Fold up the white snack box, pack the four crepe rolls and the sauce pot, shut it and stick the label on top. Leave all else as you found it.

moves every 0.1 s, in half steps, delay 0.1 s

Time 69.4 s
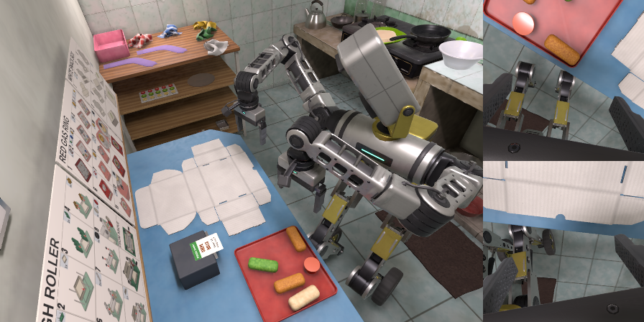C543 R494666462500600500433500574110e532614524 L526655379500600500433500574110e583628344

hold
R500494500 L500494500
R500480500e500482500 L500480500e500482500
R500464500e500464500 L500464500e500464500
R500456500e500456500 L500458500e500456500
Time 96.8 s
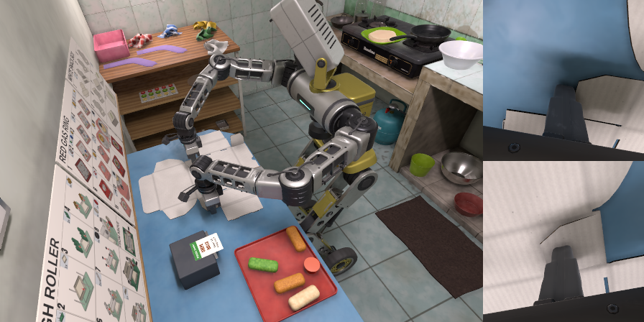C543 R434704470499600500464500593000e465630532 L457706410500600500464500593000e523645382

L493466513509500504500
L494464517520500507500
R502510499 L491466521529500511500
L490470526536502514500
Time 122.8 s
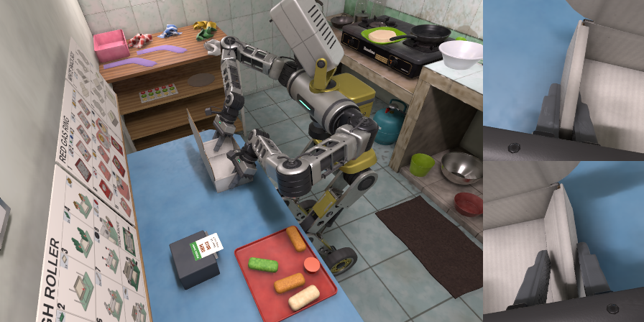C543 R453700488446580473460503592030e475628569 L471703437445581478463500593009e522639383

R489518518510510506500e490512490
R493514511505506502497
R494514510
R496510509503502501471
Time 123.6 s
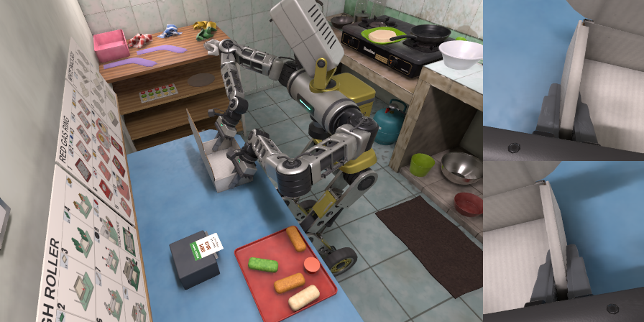C543 R452701490443579478463500593009e474630568 L471703437446581478463500593009e522639383

hold
hold
R497516499501500497508 L497500499500500504508
R497522499
R495526498 L495504498
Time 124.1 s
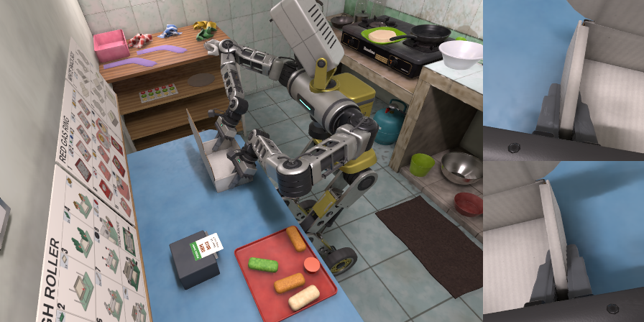C543 R452702490443579478463500593010e473630567 L471703437445581478463500593009e522639382

R494524497 L495508498
R492526498 L493510499
R489528497500500500508 L492512498
Re494522494
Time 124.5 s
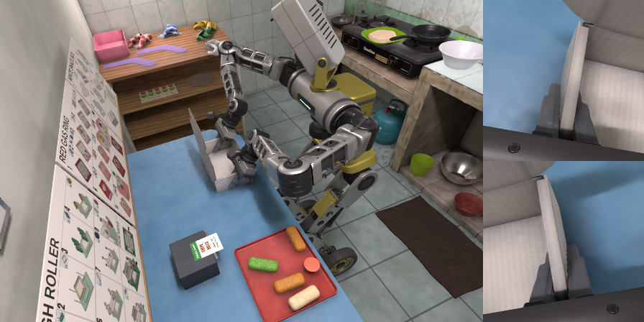C543 R452703490445580478463499593010e473631567 L471703437445580478463500593009e522640383

R489522497
R495512498e498522505 L496506500
R498502501 L498502501
R500498500 L498500501
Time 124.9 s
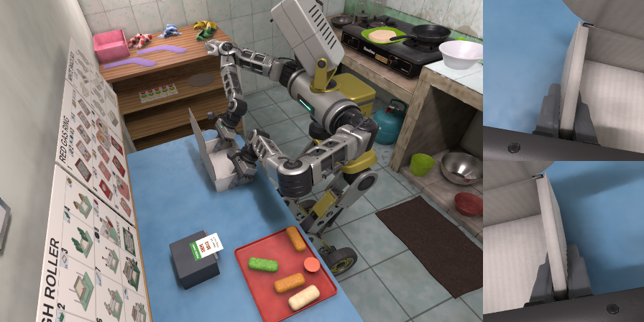C543 R452703490445581479463499593010e473633568 L471703437445580478463500593009e522640382

hold
R497500499 L497502499498500501500
L497502499
hold
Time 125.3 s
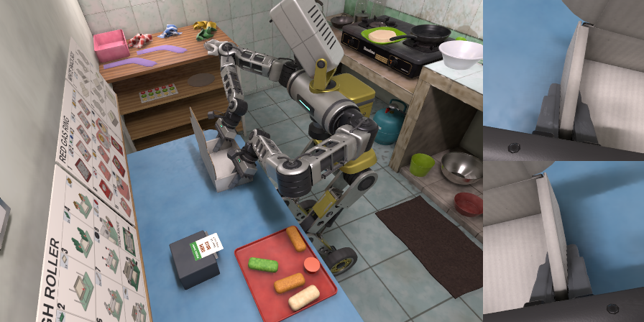C543 R452703490445580479463499593010e473633568 L471703437444580478463500593009e522639383

R497498499 L497500499
R498496497 L498496497
R499496478 L500496479
R501498458 L501498458
R504498442 L502500442
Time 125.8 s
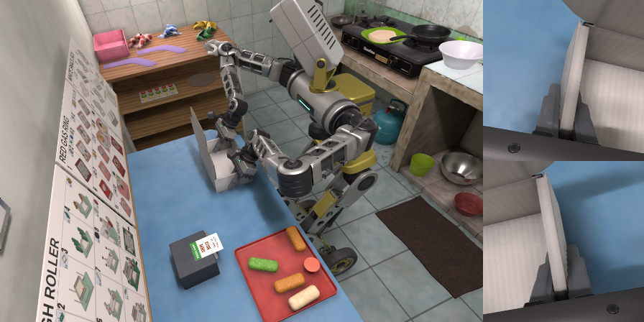C543 R452703485444580478463499593010e471633563 L471702432444580478463500593009e526639379

R505498435498502501500 L503502436
R505500440e480492433 L503502441500500500500
R502500451e487492445 L503502452
R500502472e494500464 L500504472
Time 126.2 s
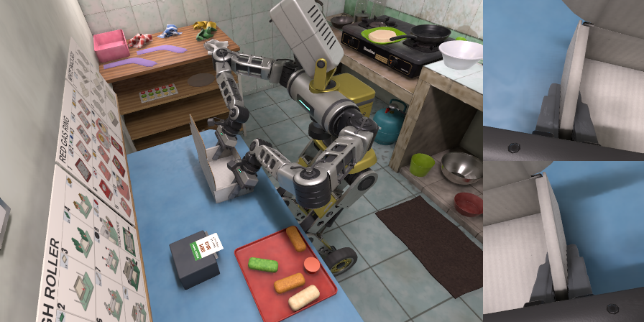C543 R453703473444580479464500593010e467632549 L472702420443579478464500593009e536639371

R500506491500500500515e497504490 L500506491499500498515
hold
L500506500
R501504502 L501506502500500500500
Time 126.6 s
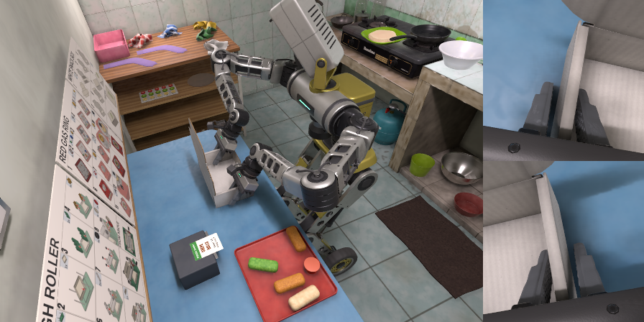C543 R453703471444580478464500593025e466632548 L472703418444580478464500593024e536639370

R501498502 L501500502
R501470502 L500472500
R498436501 L499438498
R498408505496504493500 L502414499500498500500
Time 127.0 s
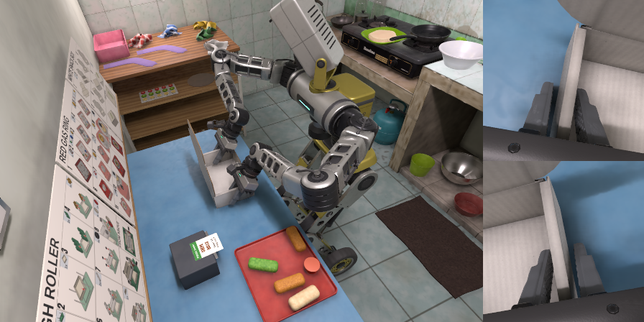C543 R453698471444580478464500593025e467629549 L471699418444580478464500593024e538635370

R499400510493510483503e523452537 L507410492501494497515
R499418514486520467500 L517436470506482490500
R499444519478528453500 L531468446512466484527
R497456523477530447500 L548488427515454478500
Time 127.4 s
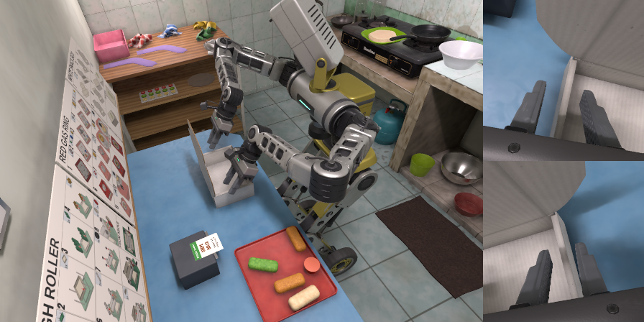C543 R453679474457587477476514596028e472623560 L475683414450583476455499589053e544628368

R498456522476530445504 L564494413517448477507e559496474
R499456519476532445500 L582500410512452481500e578502467
R499454519477532447500 L596506414508458486500
R499452519477530447500 L605510422503466494500
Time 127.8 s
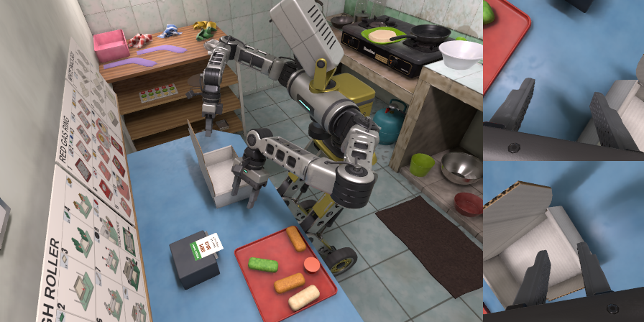C543 R452670479488593466509535593032e475626568 L490682395473592472426499567063e560630361

R497452520476530445504 L608512427501472497500
R494454515476532445500 L609512429499474498500
R491458508476532445503 L608512427499474498500
R482464496477530447500e500510504 L608512427500474500500
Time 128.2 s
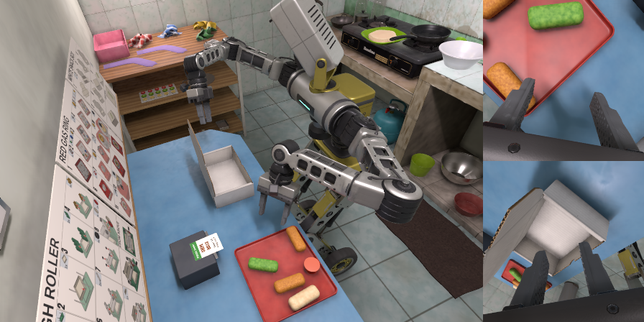C543 R451658482519582446550539577039e476630572 L517684377482593468412500548063e588639357

R472470486477530447500 L604510432498476501500
R467476478477532447500 L588510444497480499500
R462480473476532445504 L563508457499484498500
R459478473474530446500e484542484 L535504476
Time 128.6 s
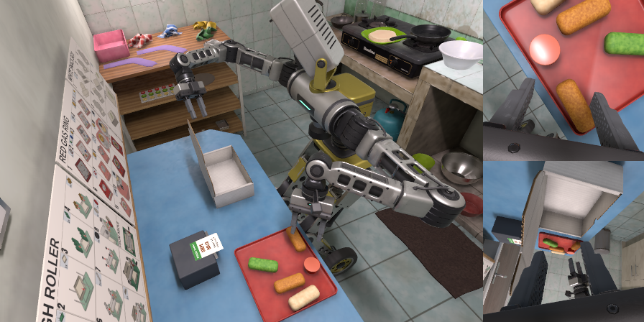C543 R445652479532563429577526559043e474634570 L534686366486593465406499535063e610649364

R460480474476530449500e485550486
R466484480481526458500e490548490
R475486484485518469500e493538492
R486492492492510482500
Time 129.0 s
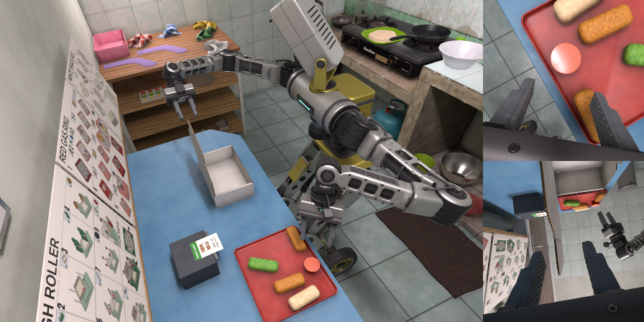C543 R437648474535538414592504539043e471643567 L537687364487593465406500533063e612650365

hold
hold
hold
hold
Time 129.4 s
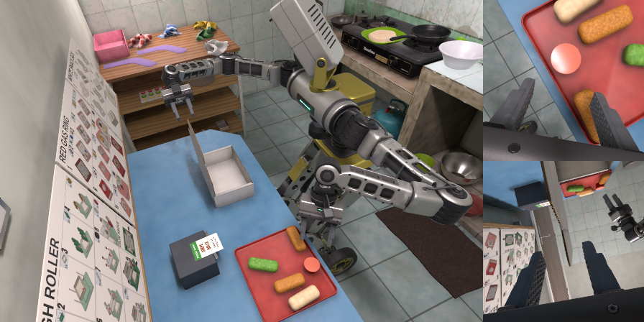C543 R436648473534534413593500536043e471644567 L537687364488593465405500533063e612649365

L498508492500514500500e513514507
L496518481500532500500e525522516
L498524476500542500500e533522522
L497530474500546500497e534520524
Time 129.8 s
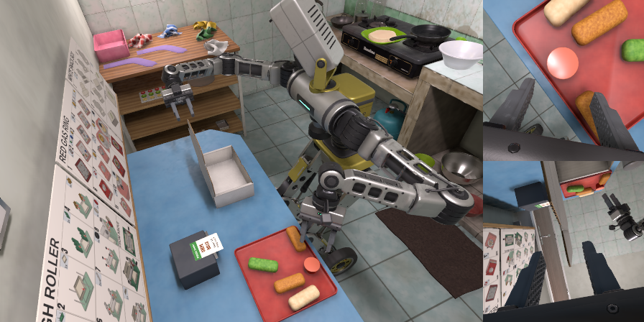C543 R436648473534535413593500536043e471644567 L536690361481593468414500551063e617653367

L491540473500544500500
L490548474498538501500
L487550477498522501500
L487548485500508500497
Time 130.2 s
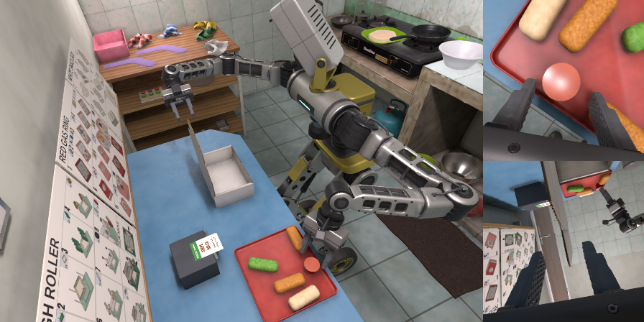C543 R436648473534535413593500536043e471644567 L534701355473593474430500572057e621655370

L491530492
L496510498500500500497
R500500500
L500500500500498500497
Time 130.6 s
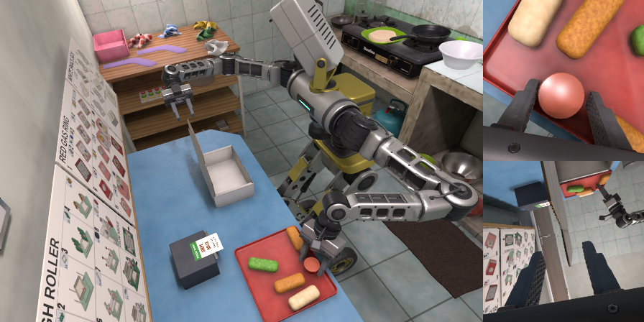C543 R436648473534535413593500536043e471644567 L533704354473593474431500572051e620654369

hold
L500500500500500500497
hold
L500500500500500500497
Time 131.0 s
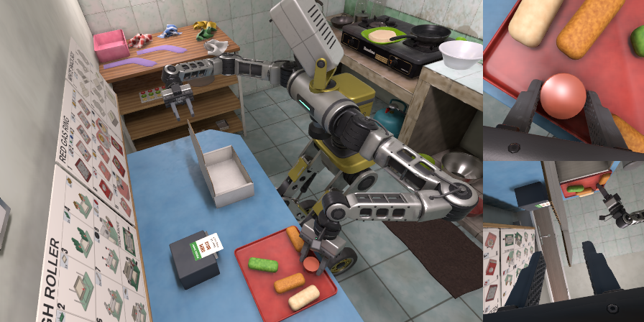C543 R436648473534535413593500536043e471644567 L533704354473593474430500572048e620654369

hold
L500500500500500500497
hold
L500500500500500500497
hold
L500500500500500500497
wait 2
L500466500
L498432504
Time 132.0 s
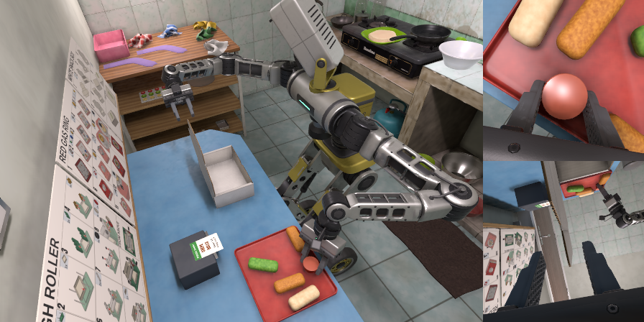C543 R436648473534535413593500536043e471644567 L533701354473593474430500572044e620654369

L486408515500502500500e475500484
L467404528500506500500
L440434552500510500500
L416472575500514500500
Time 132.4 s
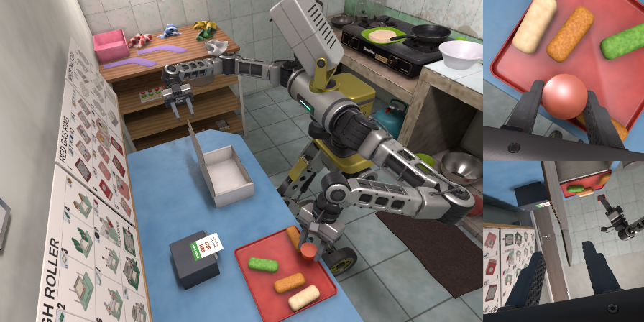C543 R436648473534535413593500536043e471644567 L526683361472593475433500575044e610650364

L406492585500516500500
L405496588500516500500
L405498588500516500500
L404498586501516502500
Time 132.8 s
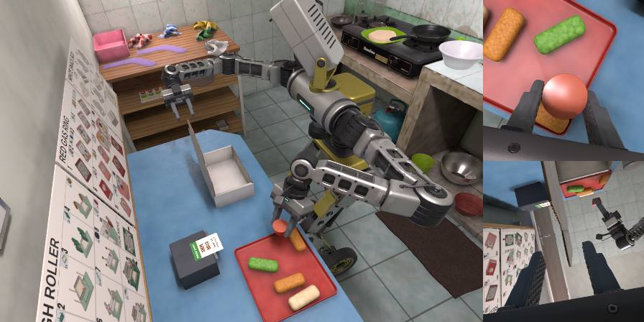C543 R436648473534535413593500536043e471644567 L508682377470593478442501581044e585637357

L405498588501516502500e375454511
L409498591501516502500
L413498595501516502500
L419500601501516502500
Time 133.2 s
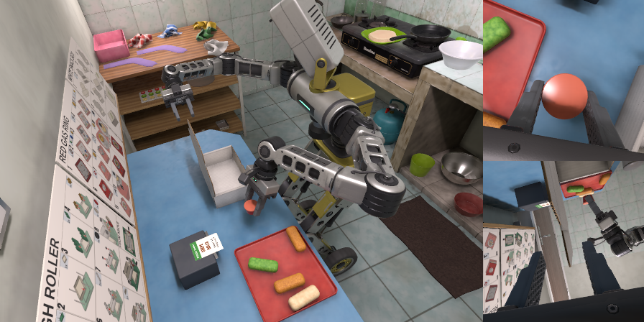C543 R436648473534535413593500536043e471644567 L488681397468593482452500587044e558629362

L427502606500516500500e390476553
L431502610500516500500e396478564
L430502608501512502500
L427502603501508502500
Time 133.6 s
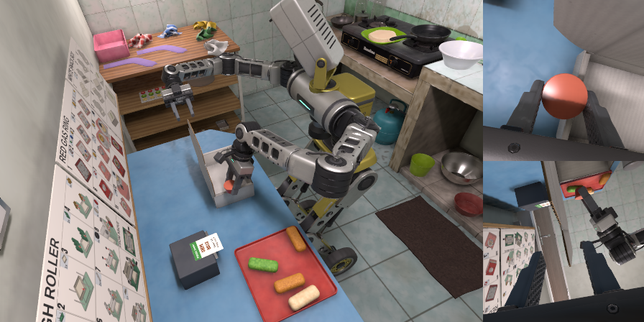C543 R436648473534535413593500536043e471644567 L470682423466593486462501593044e534625375

L427504594
L431510585
L452532557
L474554526
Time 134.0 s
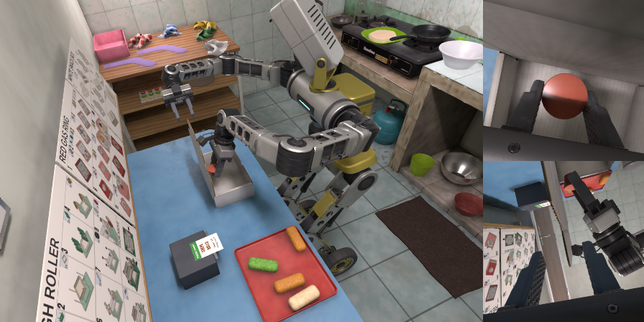C543 R436648473534535413593500536043e471644567 L457684440466593486464501593044e519627391

L488566507
L496566500
L500560500
L502554499
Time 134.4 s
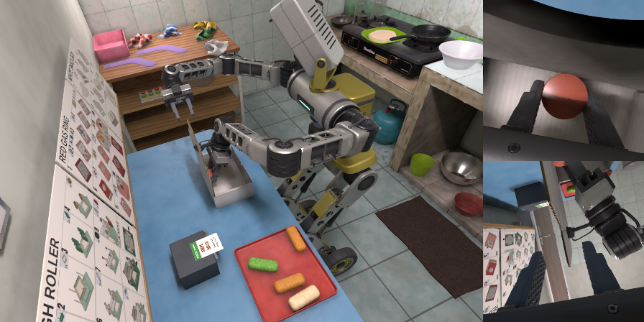C543 R436648473534535413593500536043e471644567 L455698442466593486464500593044e516634393

L500532500
L499510498500500500508
hold
L500494500
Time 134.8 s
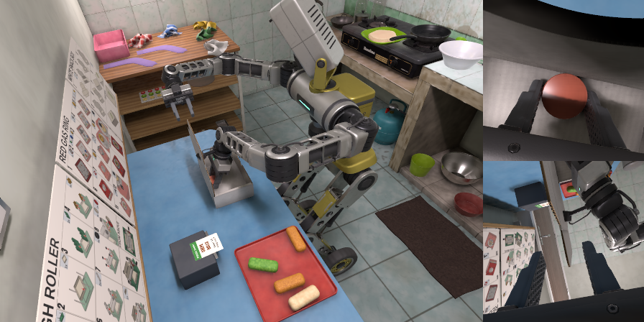C543 R436648473534535413593500536043e471644567 L455703442465593486464500593052e515636393

L500464500
L502432499
L504414495
L509414488
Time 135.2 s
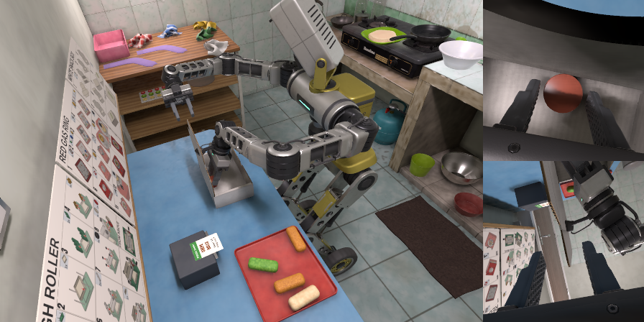C543 R436648473534535413593500536043e471644567 L455691442465593486464500593052e517630392

L529440465e536462466
L550472437
L568488413502492496500
L575494398505484493500
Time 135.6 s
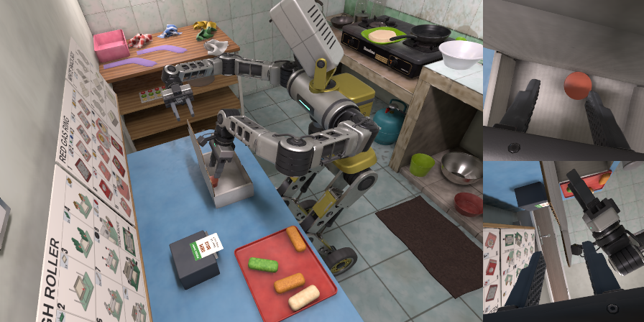C543 R436648473534535413593500536043e471644567 L463682432465593487464500593052e528625380

L575496389508468486500
L573498385512450481500
L574500396512440480500e574502456
L580502409510434481497
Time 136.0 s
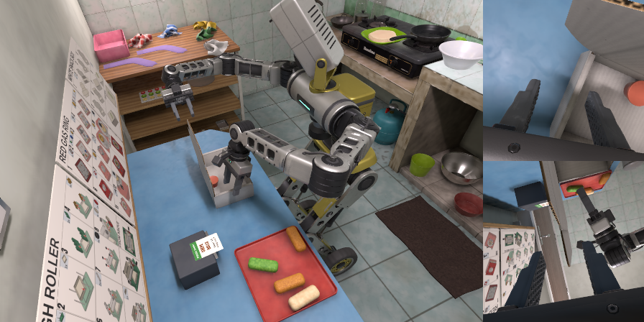C543 R436648473534535413593500536043e471644567 L479681408479597486439498579052e547626367

L583504428505430484497
L587508442502430487500
L587508451499430489500
L588508457499430489500
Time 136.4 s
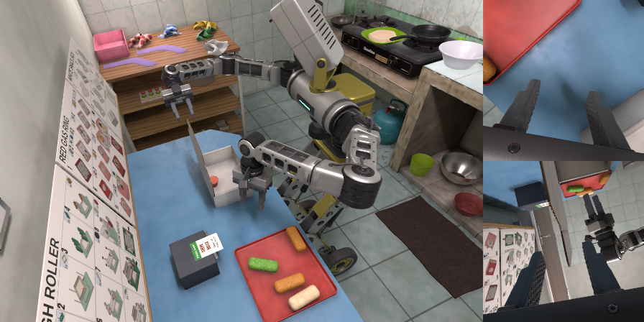C543 R436648473534535413593500536043e471644567 L498682393497599484408503539052e561629361

L588508461499430489500
L585506463497434490500
L571506471498444492500
L554504478499458494500
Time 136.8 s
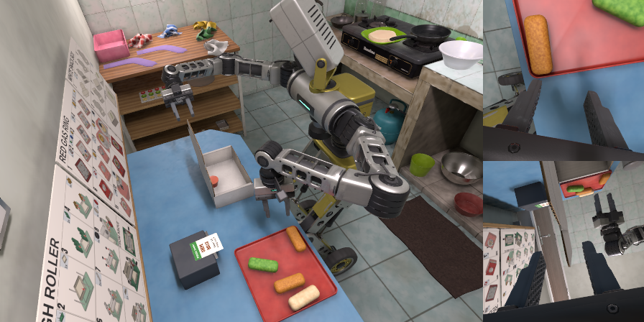C543 R436648473534535413593500536043e471644567 L518684384513598485402511485049e574633358

L530502488498478497500
L509500495499492498500
hold
hold
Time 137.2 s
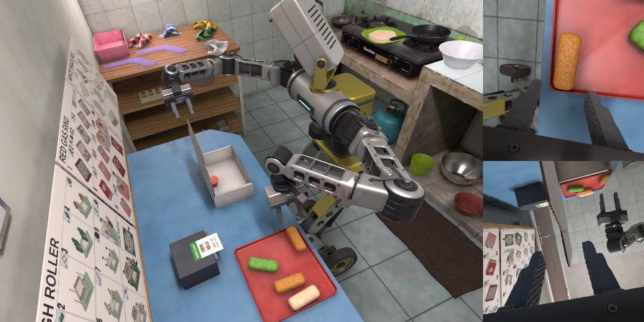C543 R436648473534535413593500536043e471644567 L522684383516598486404512474049e578634357

L503524489511494503500
L508548477522486506500
L511562475523484508500
L510566481517488506500
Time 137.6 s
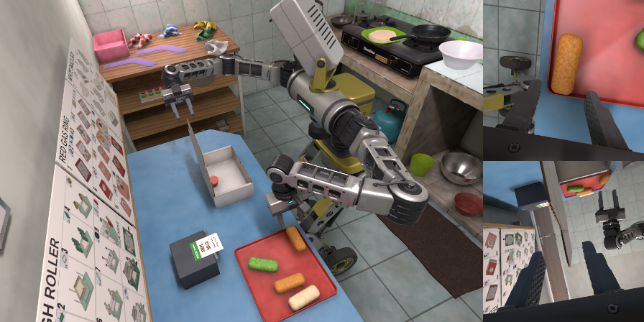C543 R436648473534535413593500536043e471644567 L523691380514599498406512469049e585639357

L507562492509494504500
L506550499
L505528502
hold
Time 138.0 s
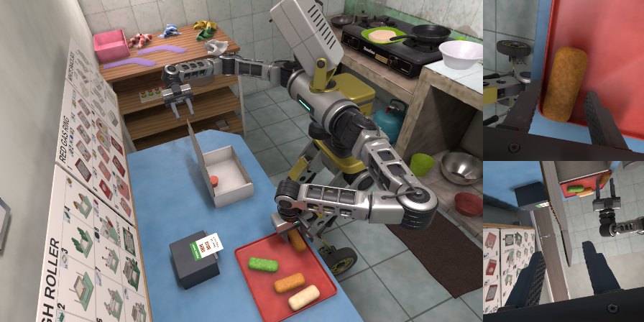C543 R436648473534535413593500536043e471644567 L525703378512599504407512466049e588643357

hold
L497500499500500500497
Le498490501
L500500500500500500497
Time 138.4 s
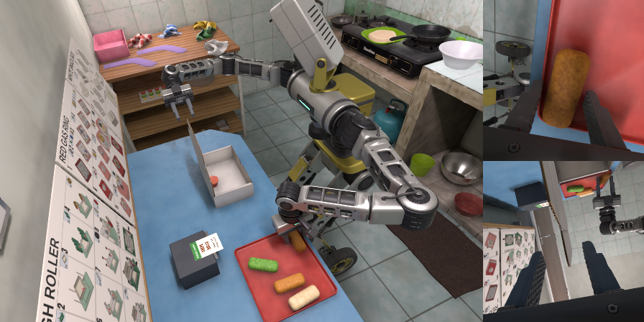C543 R436648473534535413593500536043e471644567 L525704378511599504407512466046e588642357

hold
L500500500500500500497
L500500500
L500500500500500500497
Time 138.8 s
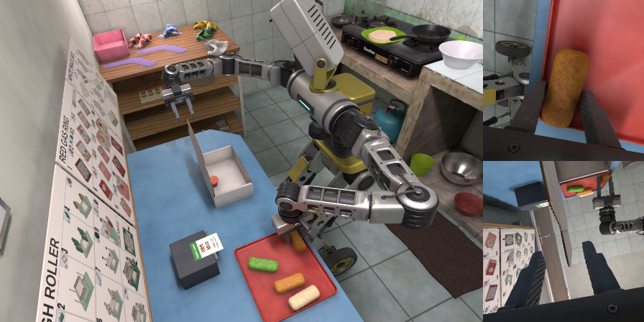C543 R436648473534535413593500536043e471644567 L525704378511599504407512466040e588641357

hold
L500500500500500500497
hold
L500500500500500500497
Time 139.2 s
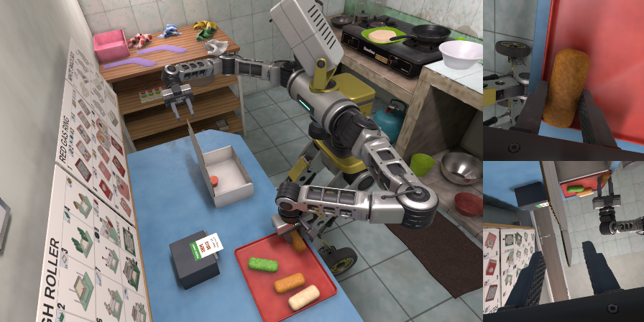C543 R436648473534535413593500536043e471644567 L525704378511599504407512466034e588641357

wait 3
L500468500
L498432501500502500500
L487406501501512502500
L472402500501526502500
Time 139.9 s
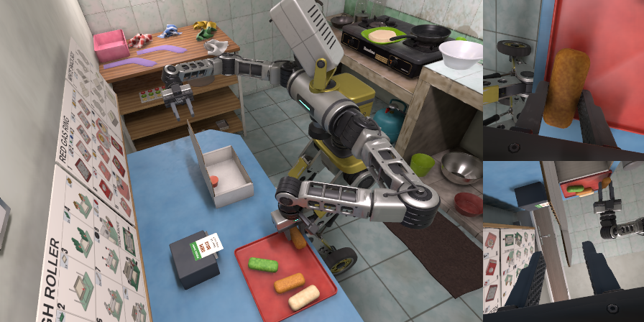C543 R436648473534535413593500536043e471644567 L524694378511599504406512468034e587639357

L454434501500544504500
L439472502501558506500
L432494502501564506500
L431498500502566508500e446480505
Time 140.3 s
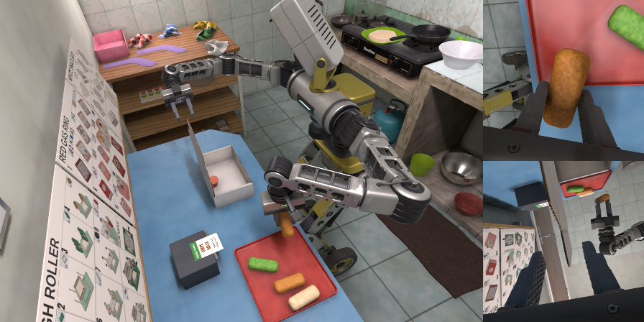C543 R436648473534535413593500536043e471644567 L513682378508600501400508503034e576634358

L432498502502566508500
L431498509500566509500
L427500534500564509500
L429500561501562506500
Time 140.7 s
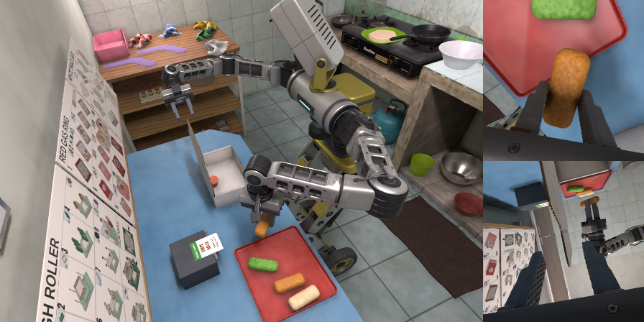C543 R436648473534535413593500536043e471644567 L498682380503600500414502550034e564631360

L438498590500550504500e421484526
L450500611501536502500e422478533
L459500619501526502500
L462502620501522502500
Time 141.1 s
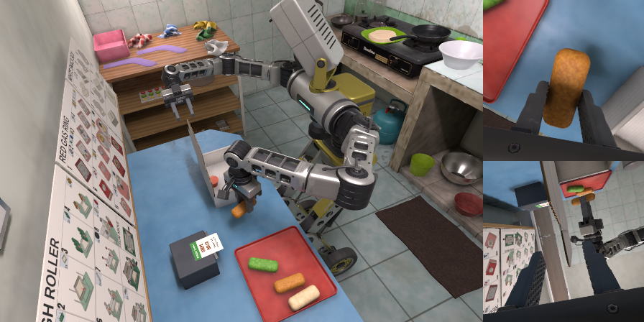C543 R436648473534535413593500536043e471644567 L484682404500600500438500578034e546627367

L463502622500520500500
L463500622500520500500e419488564
L463500622500522500500e422488574
L464500619501522502500e424492582
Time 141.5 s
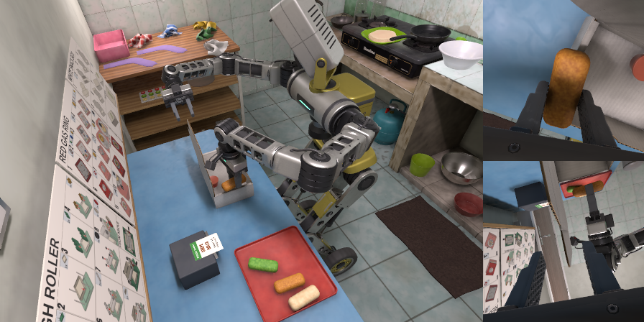C543 R436648473534535413593500536043e471644567 L477682427500600500449500586034e528625381

L466504615501520502500e433498581
L469510605501518502500e443504578
L479532572501512502500e462516554
L488554536500506500500e478528526
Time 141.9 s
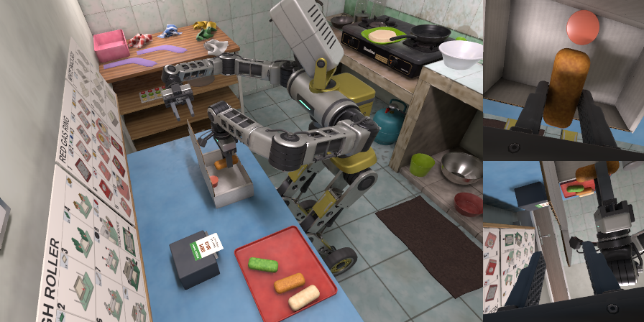C543 R436648473534535413593500536043e471644567 L470685453500600500463500593034e515626397

L494566510e487530510
L498566501
L500562500
L502554499
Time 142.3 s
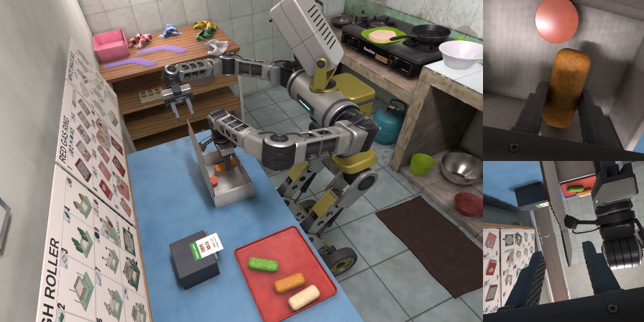C543 R436648473534535413593500536043e471644567 L469699454500600499464501593034e513633398

L500532500
L499510498501502502507
hold
L500494500
